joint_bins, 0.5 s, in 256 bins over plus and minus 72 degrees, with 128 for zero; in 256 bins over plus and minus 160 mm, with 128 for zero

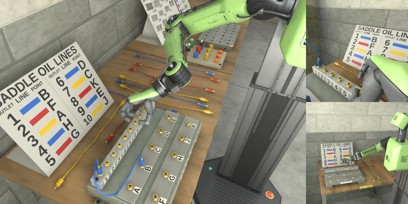R joints -23 58 125 -73 116, 425 -426 131, 48 4 -88, 34 -93 14, 14, tips 17 26 106, 17 68 108, 6 43 74, -10 40 66. Torso joints 807. Base. Camera 883 -119 706, -67 -35 -65, -48 88 3

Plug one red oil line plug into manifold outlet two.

127 131 132 118 122 38 128 128 128 128 128 128 128 128 128 128 128 128 128 128 128 128
